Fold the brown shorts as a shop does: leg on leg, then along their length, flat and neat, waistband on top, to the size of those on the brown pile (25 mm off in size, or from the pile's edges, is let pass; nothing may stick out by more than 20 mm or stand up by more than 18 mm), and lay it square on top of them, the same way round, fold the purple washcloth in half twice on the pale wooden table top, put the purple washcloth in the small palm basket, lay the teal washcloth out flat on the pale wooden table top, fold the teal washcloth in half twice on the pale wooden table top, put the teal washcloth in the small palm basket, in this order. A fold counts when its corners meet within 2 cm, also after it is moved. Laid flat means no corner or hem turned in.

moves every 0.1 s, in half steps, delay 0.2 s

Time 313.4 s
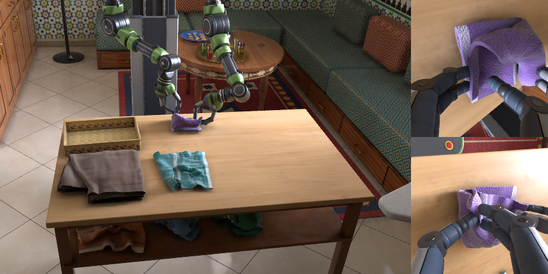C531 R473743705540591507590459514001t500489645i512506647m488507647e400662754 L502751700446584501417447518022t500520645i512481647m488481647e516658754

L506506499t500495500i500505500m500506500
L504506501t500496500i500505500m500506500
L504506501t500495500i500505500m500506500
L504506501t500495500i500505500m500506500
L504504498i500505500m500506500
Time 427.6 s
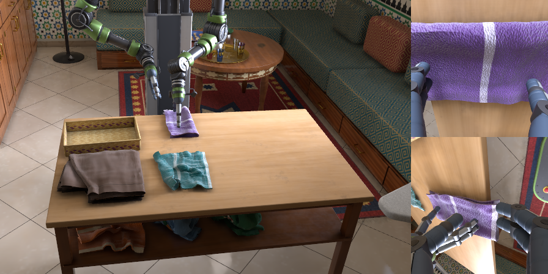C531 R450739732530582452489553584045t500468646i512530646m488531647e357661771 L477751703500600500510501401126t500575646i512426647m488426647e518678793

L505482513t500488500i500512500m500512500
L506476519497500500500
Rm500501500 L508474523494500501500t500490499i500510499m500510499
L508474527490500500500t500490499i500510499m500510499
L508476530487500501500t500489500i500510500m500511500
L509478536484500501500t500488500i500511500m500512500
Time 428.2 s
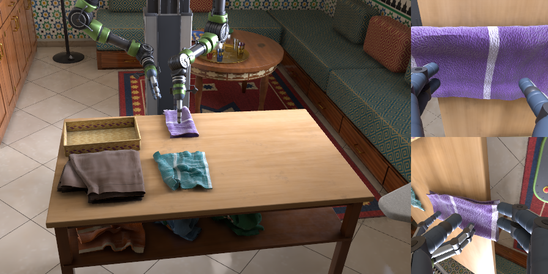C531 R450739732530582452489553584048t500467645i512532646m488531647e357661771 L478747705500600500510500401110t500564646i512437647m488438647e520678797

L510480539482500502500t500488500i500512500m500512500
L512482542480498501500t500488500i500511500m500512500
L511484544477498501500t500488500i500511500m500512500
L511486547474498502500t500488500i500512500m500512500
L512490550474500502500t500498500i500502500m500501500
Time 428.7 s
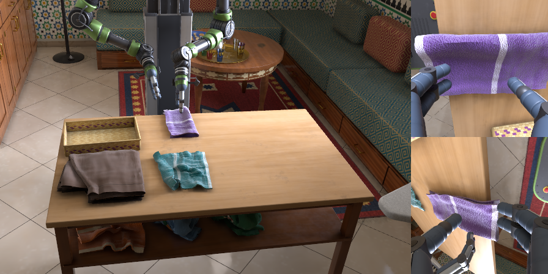C531 R450739732530582452489553584048t500467645i512532646m488532647e357661771 L479742712499599488511488401078t500548646i512453647m488454647e528677807

R503504502497500500500 L512494550473500503500t500496500i500503500m500503500
R506506502 L510496549472500502500t500497500i500503500m500503500
R509508501496500502500 L510500549472498502500t500497500i500503500m500503500
R513510502496500502500 L509502546472498502500t500494499i500505499m500505499
R515512503494500501500 L509506543473500503500t500499500i500501500m500501500
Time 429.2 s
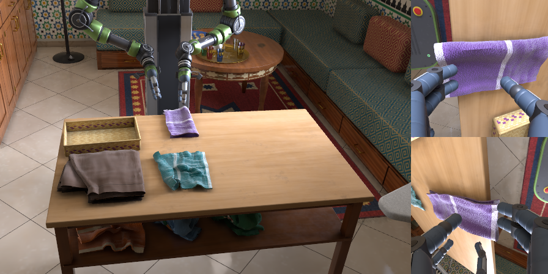C531 R450739733530582451489554584048t500467645i512532646m488532647e357661770 L482738722498595469512469406058t500538646i512462647m488463647e542673816

R517514504493500503500 L508508540474500502500t500496500i500503500m500503500
R518516505493498503500 L508512537477500501500t500500501m500501500
R518518505493498503500 L507514535479498502500t500497500i500503500m500502500
R518518505492500501500 L507516529482498502500t500501500i500501500m500500501
R521516505490500503500 L504518525484500501500m500499500
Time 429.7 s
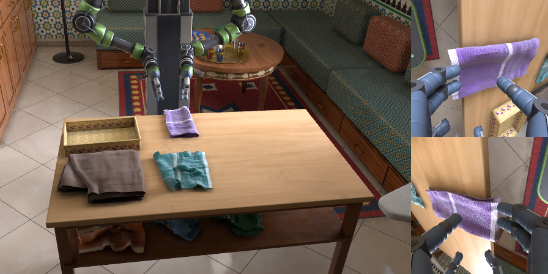C531 R454741733529580448488557581048t500467645i512532646m488532647e362664767 L484739733497585447513448415048t500532646i512467647m488468646e555669812

R521516505 L503520520487500501500m500499500
R518514505493500503500 L503520517489500502500
R514514505493500503500 L502522514492500501500
R514512505 L502522511494500501500
R510510502496500502500 L501522508
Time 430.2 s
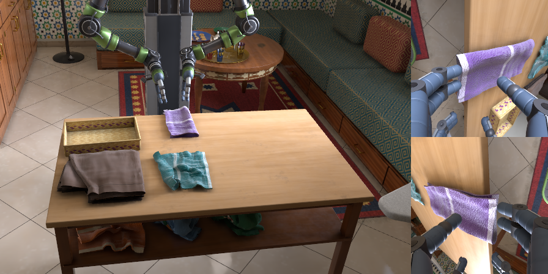C531 R458744734528577443487562578048t500467645i512532646m488532647e369668765 L485742738496578437514438423048t500533646i512468647m488468647e558669804

R508508503 L499520504498500499500
L500516503
R502504501
hold
hold
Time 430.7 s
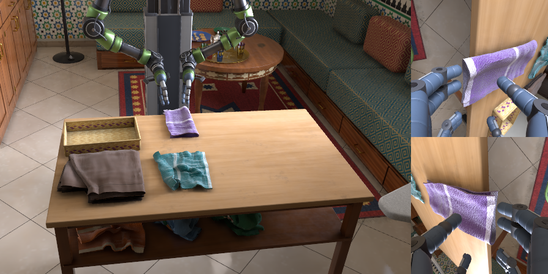C531 R460746734527576441486564576048t500467645i512532646m488532647e372669765 L485746739496576435514436425048t500533646i512468647m488468647e556670801

hold
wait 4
R500512497t500492500i500508500m500509500 L500510497t500508500i500492500m500492500
R501522496t500490500i500510500m500510500 L499518494t500510500i500490500m500490500
R503530492 L499526492
R504532491 L498530489
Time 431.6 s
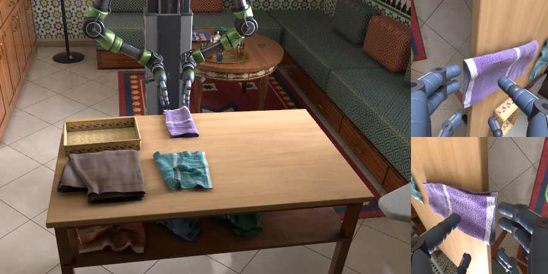C531 R460747734527576441486564576055t500463646i512535647m488535647e373669765 L485747739496576435514436424054t500536646i512465647m488465647e556670801

R506534487 L499532487
R506534485 L499532484
R507532483 L500530483
R507528480 L499528480
R505526479 L501524478
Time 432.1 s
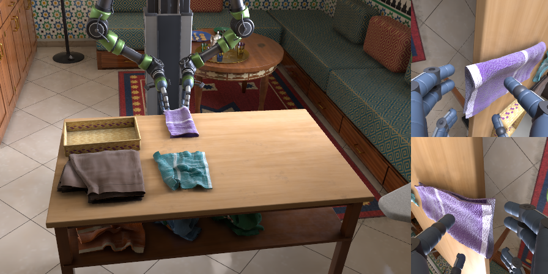C531 R462754731527576441486564576068t500457645i512542646m488541647e376671769 L485753736496576435514436424067t500543646i512458647m488458647e552672803

R505522479 L502520477
R506516477 L504514476
R503512478 L504510476
R503508478 L503506478
R503504482 L503504482
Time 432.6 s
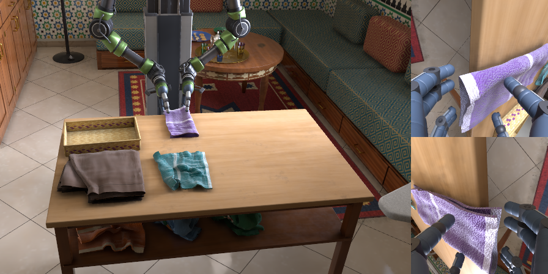C531 R463759726527576441486564576068t500457645i512542646m488541647e380673774 L486757730496576435514436424068t500543646i512458647m488458647e547673806

R502502490 L502504490
hold
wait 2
R500500503t500508500i500492500m500492500 L499500502t500492500i500508500m500508500
R500498503t500512500i500488500m500488500 L499498504t500488500i500512500m500512500
R499496504t500512500i500488500m500488500 L498496506t500488500i500512500m500512500
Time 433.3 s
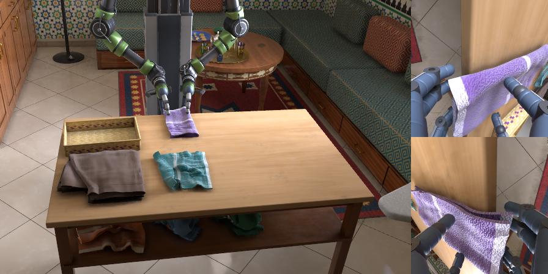C531 R463759723527576441486564576068t500457645i512542646m488541647e381673777 L486758727496576435514436424068t500543646i512458647m488458647e544674808

R498496506t500512500i500488500m500488500 L498496506t500488500i500512500m500512500
R500496507t500502500i500499500m500499500 L498496506t500498500i500501500m500501500
R500496507t500505499i500496499m500496499 L498496506t500494498i500505499m500505499
R499496504t500503500i500497500m500497500 L498496506t500489497i500509498m500509498
R498496506t500505500i500495500m500495500 L498496506t500485496i500512497m500512497
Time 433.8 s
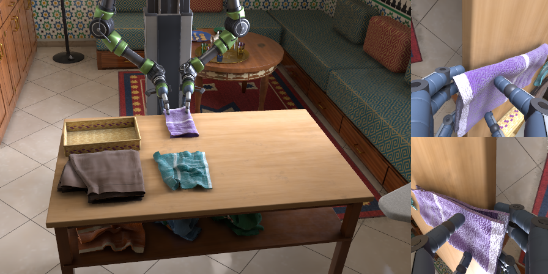C531 R463758724527576441486564576039t500472646i512528647m488527647e380673776 L486757728496576435514436424039t500528646i512472647m488472647e546673808

R498496506t500504500 L499498504
R498496506t500501500i500499500m500499500 L499498504t500492498i500507499m500507499
R499496504t500506498i500496499m500495499 L499496504i500505500m500505500
R499496504t500501500i500498500m500498500 L498496506t500499501i500503501m500503501
R501496506t500504499i500497499m500497499 L500496507t500501502i500501501m500501501
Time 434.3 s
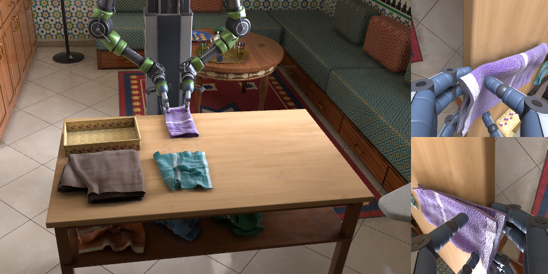C531 R463756725527576441486564576031t500476645i512524646m488524646e379672775 L486756730496576435514436424014t500514642i512483644m488482644e547673807

R500498507t500498501i500500501m500500501 L500498507t500503502i500499501m500499501
R499500504 Lt500502502
Rt500498501i500500501 Li500499501m500499501
Lt500502501i500499501m500499501
hold
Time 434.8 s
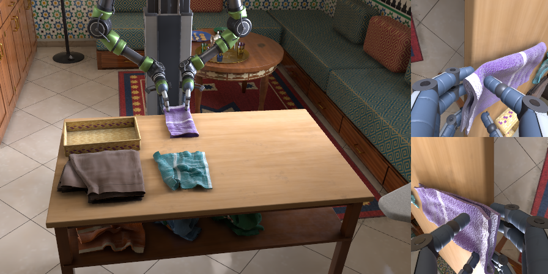C531 R463755726527576441486564576027t500478645i512522647m488522647e378672774 L485754731496576435514436424013t500515643i512485645m488484645e548673807

L500502500
Rt500504500i500495500m500495500 Lt500499500m500501500
R500502503t500505500i500494500m500494500 L499502502t500496499i500503499m500503499
R499502504t500505500m500494500 L499502504t500495499i500504499m500504499
R499502504t500505500i500494500m500494500 L498502506
R498502506t500505500i500494500m500494500 L498502506t500497499i500503499m500503499
Rt500505500i500494500m500494500 L499502504
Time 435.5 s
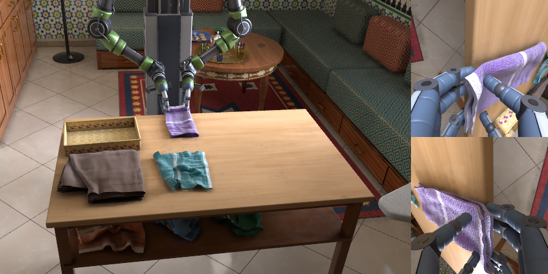C531 R463755727527576441486564576019t500481646i512517647m488517647e378672774 L485754731496576435514436424011t500514644i512486646m488485646e548673807

R500502507t500505500i500494500m500494500 L499502504t500498500i500502500m500502500
Rt500505500i500494500m500494500 L498502506
R500502507t500505500i500494500m500494500 L498502506
Rt500506499i500494499m500493499 L498502506t500498500i500502500m500502500
R498502506t500506499i500493499m500493499 L501504506t500497499i500503499
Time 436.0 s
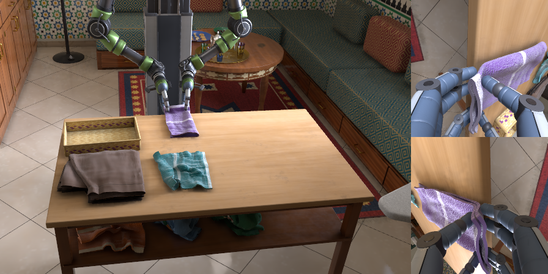C531 R463755728527576441486564576004t500488646i512509647m488509648e377672773 L485754732496576435514436424006t500511644i512488645m488488645e549672806

Rt500502499i500493499m500492499 Lm500502499
Rt500504498i500497498m500496498 Lt500497499m500502499
Rt500508497i500494497m500493497 L499502502
R500504500t500512496i500493497m500492496
hold
hold
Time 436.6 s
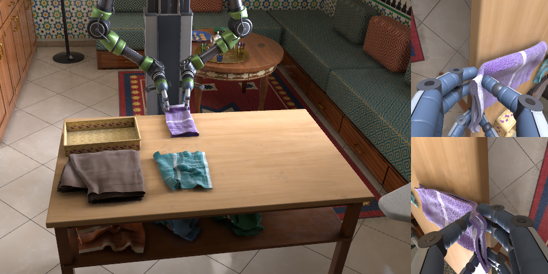C531 R462755729527576441486564576002t500487647i512506648m488506648e377672772 L485754733496576435514436424004t500510644i512489645m488489645e549672805

hold
R501496498 L501496498502500501500
R501488496503500500500 L501490496503500502500
R501484491506500502500 L503484492506500502500
R501482488509500501500 L504482488509500501500
R504482483510500502500 L504480483509498501500
R504480481510500502500 L505480479510498502500
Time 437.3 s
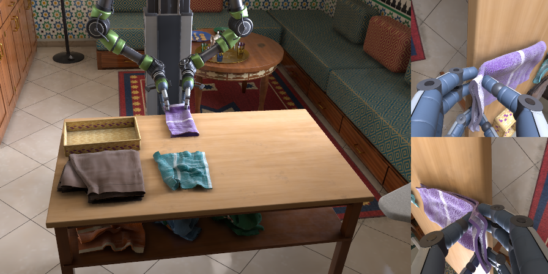C531 R463754728527577442486563576000t500489647i512506648m488506648e376671773 L485753732496577436515437424004t500510644i512489645m488489645e550672807

R504480476513500502500 L504480476513500502500
R504478473515500503500 L507480473515500503500
R506478470518500503500 L506478470517500504500
R507476469519502504500 L506476470519500504500
R507474466522502503500i500492496 L509474467524500504500
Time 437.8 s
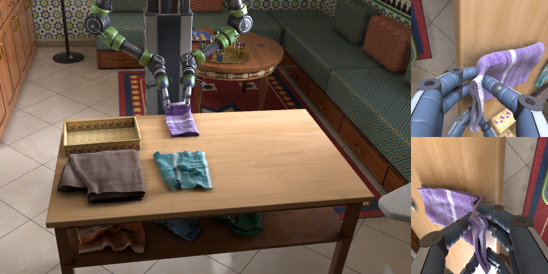C531 R464749723525583450484554583000t500489647i512506648m488506648e374670782 L486748727495583444516446418004t500510644i512489645m488489645e549671814

R508470464524500504500 L508472464525500506500
R506468463527500504500 L509470462525498506500
R506468463528500505500 L506468463527498507500
R508468461531502505500 L506468463530500506500
R508470461533500506500 L509470462533500506500
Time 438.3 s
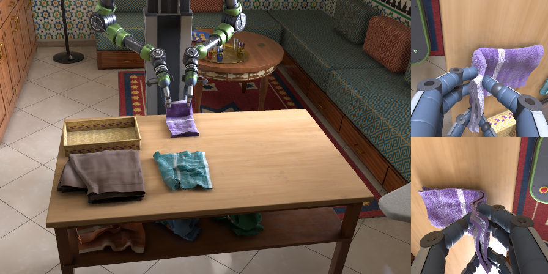C531 R465742716522592466484538591000t500490646i512506648m488507648e380671791 L488742720492591460518462409004t500510644i512489645m488489645e541671821

R509476462534500507500 L509476462535500505500
R509484462534500507500 L508482461535500505500
R509494462536500508500 L508494461537500506500
R508504464534500507500 L506502463534502507500
R506506475524498504500 L504506476524502504500
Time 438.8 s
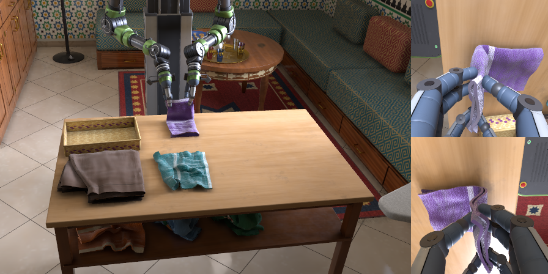C531 R467736708518598488483516597000t500490646i512506648m488507648e393675791 L489736713488598482521485403004t500510644i512489645m488489645e529675816

L501504488
L500502500
hold
hold
hold
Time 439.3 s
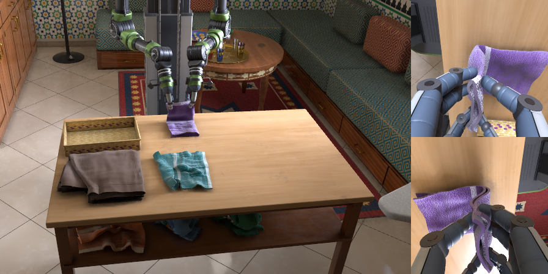C531 R468736703515599506482496598000t500490646i512507648m488507648e402677784 L490736707484599501520504402003t500509644i512489645m488489645e523677806

hold
R503510485513502502500 L503510485513498502500
R505516472524502504500 L507516473524498504500
R508520461533502506500 L509520462533500506500
R508522461533500506500 L509522460533500506500
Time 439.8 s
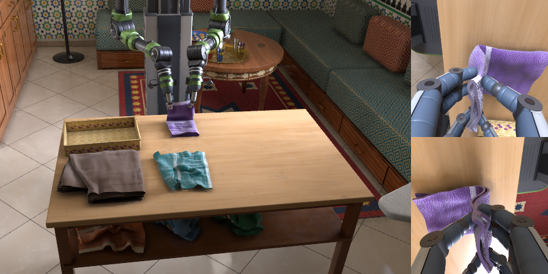C531 R468736703515599507483496598000t500490646i512507648m488507648e403677783 L490736707484599501520504402003t500509644i512489645m488489645e522677805

R508522461531500507500 L508520461531500505500
R508520464530500506500 L508520464528500505500
R507520466525500506500 L507518466525500506500
R507520469524500504500 L506518467524498504500
R507520469519502504500 L507518469520498502500
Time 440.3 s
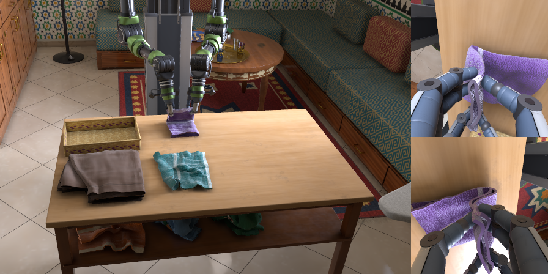C531 R470741694510594532484470594000t500490646i512507648m488507648e416678766 L492740698479594526520530407003t500509644i512489645m488489645e517677785

R507518469517502504500 L507518469518500503500
R506518470515500503500 L506518470515500503500
R505518472512500504500 L505516472513500502500
R504518473510500502500 L506516475510500502500
R504516476509500501500 L506514475509500501500
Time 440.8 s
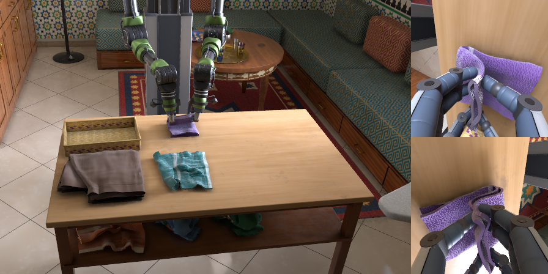C531 R471745687507588547486454588000t500490646i512507648m488507648e423674751 L494744691476588541519546413003t500509644i512489645m488489645e515674768

R504516476509500501500 L506514477507498500500
R505514479508502503500 L505514479507498500500
R504514481506502502500 L504514481507500500500
R503512482506500502500 L504512481506500502500
R504512483504500501500 L504510483506500502500
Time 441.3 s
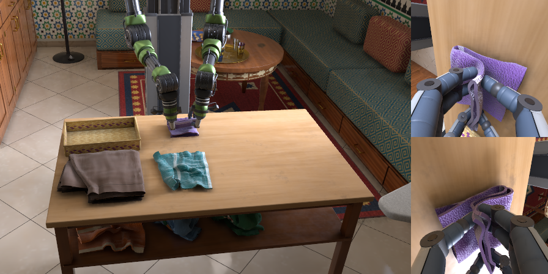C531 R472749681506584554487447584000t500491646i512507648m488507649e428670740 L495747686475584548519553417003t500509644i512489645m488489645e515670757

R502510487504500501500 L504508488
L502506494503500500500
R500502497
hold
hold
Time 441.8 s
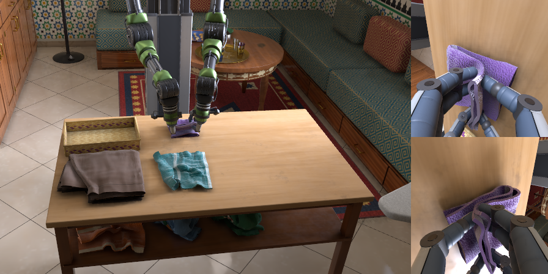C531 R473751678505582557488444582000t500491646i512507648m488507649e431666733 L496749682474582551519556420003t500509644i512489645m488489645e515666749

L500500500
hold
R501498498 L501496498
R502492497 L501492498
R503488495 L503490500
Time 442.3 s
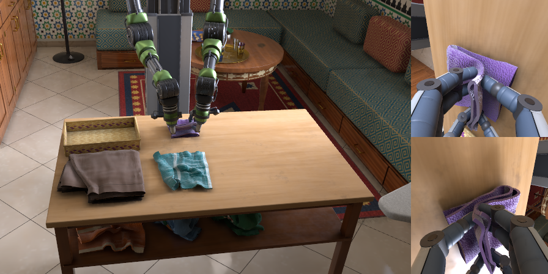C531 R473751678505582557488444582000t500491646i512507648m488507649e431666733 L496749682474582552519557420003t500509644i512489645m488489645e515666748

R502488494 L503490500
R502492494 L503492500
R502494494 L501496498
R502500494 L501500498
R502504494 L502504497
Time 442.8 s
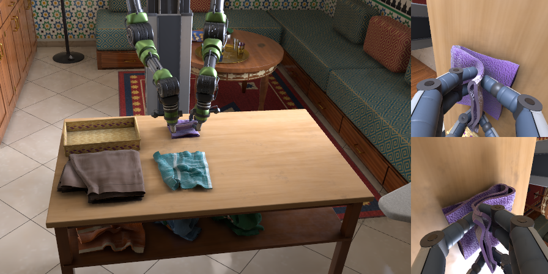C531 R474749677505582557488444582000t500491646i512507648m488507649e432666732 L496747681474582552519557420003t500509644i512489645m488489645e515666749

R502508494 L502508497
R503512492 L502512497
R502516494 L502514497
R502516494 L502514497
L502512501
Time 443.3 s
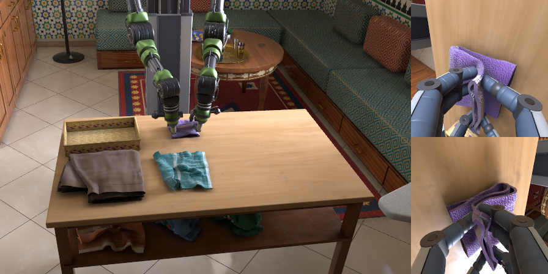C531 R474749675505582557488444582000t500491646i512507648m488507649e433664730 L497748681474582552519557420003t500509644i512489645m488489645e515665747

hold
hold
hold
hold
R500502497 L503500500
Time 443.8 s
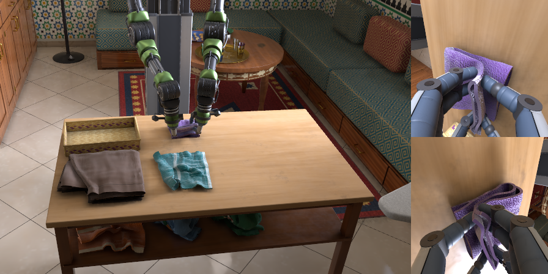C531 R475751674505582557488444582000t500491646i512507648m488508649e434663728 L497750680474582552519557420003t500509644i512489645m488489645e515664746

R500504493 L506502499
hold
L504502501m500502500
L502500501
hold
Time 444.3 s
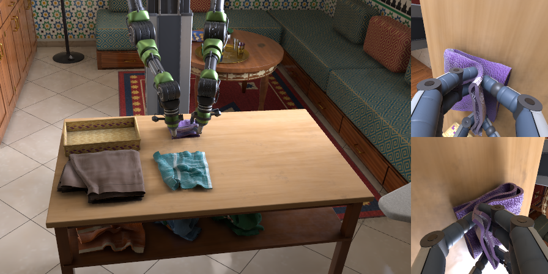C531 R475751673505582557488444582000t500491646i512507648m488508649e434662727 L497750680474582552519557420003t500510644i512489645m488489645e515664746

hold
R500498500i500492497 L500500500
Rt500502498i500498498m500497497 L501498498t500502500i500498500m500498500
R501496496t500492499i500510499m500508498 L501496496t500511501i500490501m500490501
R500496493t500484500i500517499m500516498 L502496494t500516502i500485502m500485501
R502496490t500484500i500518499m500517499 L501496491t500515501i500487501
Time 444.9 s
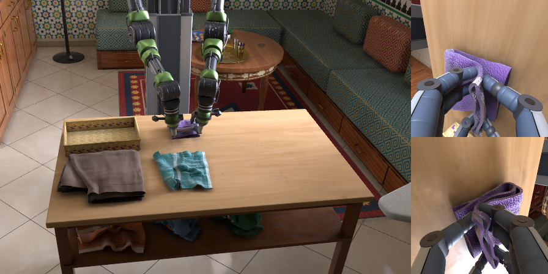C531 R475751673505582557488444582001t500490646i512507648m488508648e434662727 L498750680474582552519557420005t500511644i512489645m488489646e515664746

R502496490 L501496488t500509501
R502496490i500506500m500506500 L500494486
R504496488t500499500 L503496485
R503496485 L503496485m500499500
R503496485 L503496482
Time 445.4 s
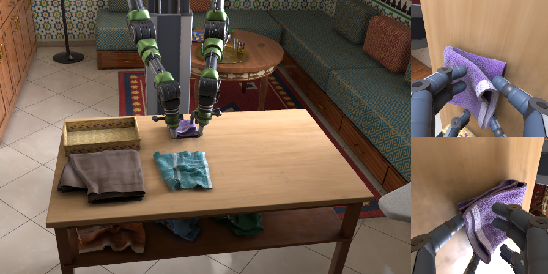C531 R475750670505582557488444582034t500474646i512525646m488525647e435660724 L498748677474582552519557420035t500527646i512475646m488475647e515663743

R504496483 L504496481
R504494483 L505496479
R501488488496500499500 L506490485496500499500
R496480495491500499500 L506482495491500499500
R492472501487500498500 L506470502485500497500
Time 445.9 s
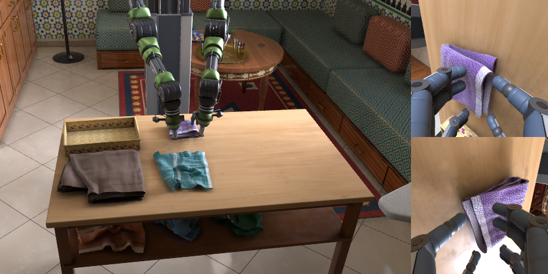C531 R476748666505582557488444582035t500474646i512526647m488525647e437656720 L499747672474582552519557420035t500527646i512474646m488474647e515659738

R489462505482500497500 L507462507481500496500
R489458505481500496500 L509458509481500496500
R490458503481500496500 L510460507481500496500
R492464501482500497500 L508464503482500497500
R493472500487500498500 L506472502487500498500
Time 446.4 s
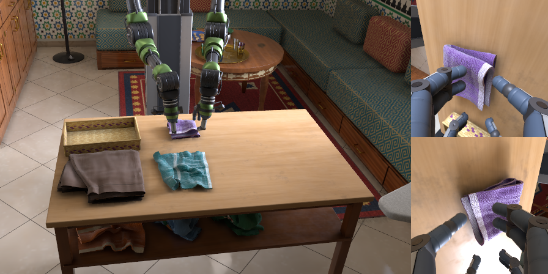C531 R474742666507587548487453587035t500474646i512526647m488525647e432665730 L501741672476587542520547414035t500527646i512474646m488474647e516666748

R494484501491500499500 L503484502491500499500
L502494504
R499500502
hold
hold
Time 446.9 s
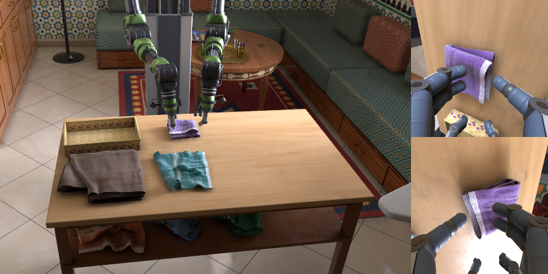C531 R473736665508592539486462591035t500474646i512526647m488525647e428669737 L502735672478592533521538410035t500527646i512474646m488474647e516670756

R502508501496500499500 L497504500498500499500
R504516501493500500500 L494508498497500498500
R506526499486498500500 L491514499492500497500
R507534497482498502500 L490520498491502496500
R507544497477498501500 L488526496486502495500
R507550500476498500500 L488530496485502494500
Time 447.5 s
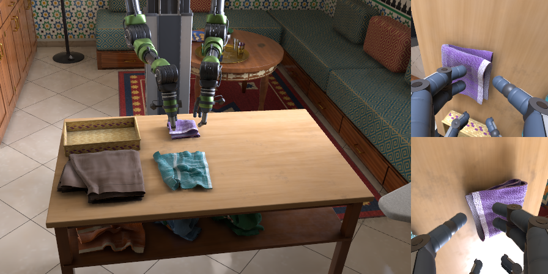C531 R474739665508594534486467593035t500474646i512526647m488525647e428669739 L501736672479593531521535409035t500527646i512474646m488474647e516670757

R506552502476500500500 L488536496483500493500
R504550501477500501500 L490538498483500493500
R503546502482500502500 L491542499484500491500
R500538503484498501500 L494542498486500492500
L494540498485502494500
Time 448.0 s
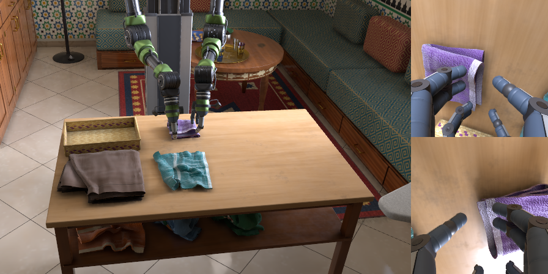C531 R475750664507598517485484598035t500474646i512526647m488525647e427672744 L499744671484597520522523405035t500527646i512474646m488474647e515671760

R499512502 L494538501486502495500
L498532503489500495500
Ri500499500 L499526502492500497500
L500516500
hold
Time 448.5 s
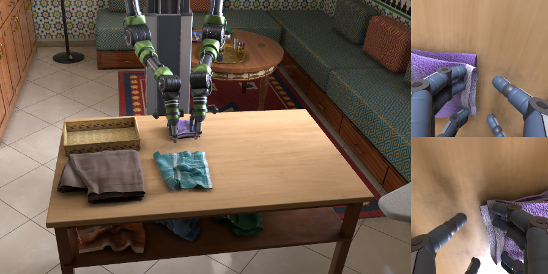C531 R475753664506599512484489598035t500474646i512526647m488525647e427672746 L498752670489599511522513403035t500527646i512474646m488474647e514672764

L499502502498500499500
L499502502
hold
hold
hold
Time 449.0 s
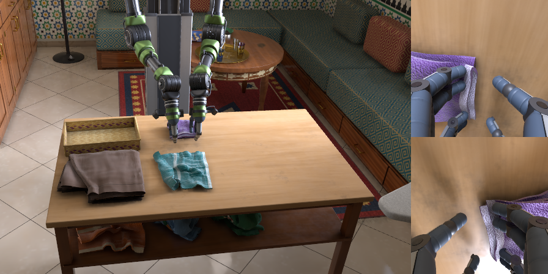C531 R475753664506599512484489598034t500474646i512525647m488525647e427672746 L498753670489599509522511403036t500527646i512474646m488474647e514673764

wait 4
R499492502 L502492504
R496480502 L505480503
R495466504 L507466505
R494456505 L508456506
R494450505 L509450509
R492450504 L509448509
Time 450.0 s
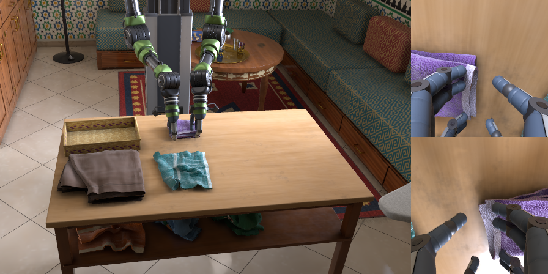C531 R475750664506599512484489598034t500474646i512525647m488525647e426673747 L498750670489599509522511403036t500527646i512474646m488474647e514673766

R493456503 L507456507
R494466501 L508466506
R496480502 L505482503
L502492501
hold
